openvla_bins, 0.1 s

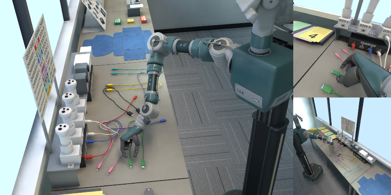R -75 263 1606, 7 99 13, -100 8 -2, 14, tips 15 26 125, 16 67 125, 6 43 74, -10 41 66, -21 39 60. Base. Camera 1168, -5 -82 -57

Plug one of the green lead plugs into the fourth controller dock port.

128 133 129 128 127 127 39 128 128 128 128 128 128 128 128 128 128 128 128 128 128 128 128 128 128
